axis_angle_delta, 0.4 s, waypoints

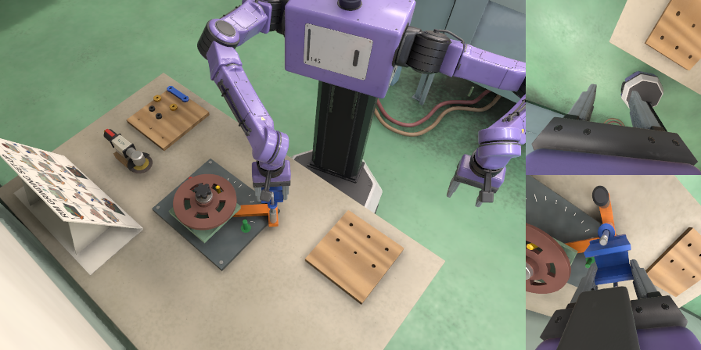R 566 -7 969, 0 0 -100, -46 89 0, 60. L 401 451 1021, 0 0 -100, 1 -100 0, 59. Base. Camera 1121 276 1965, -50 -28 -82, -43 90 -4

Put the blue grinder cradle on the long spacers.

right position: 0.0 0.0 -3.4; rotation: 0.76 0.50 0.40 0.1; gripper: 5.0
left position: 0.0 0.0 0.0
base: 0.0 0.0 0.0
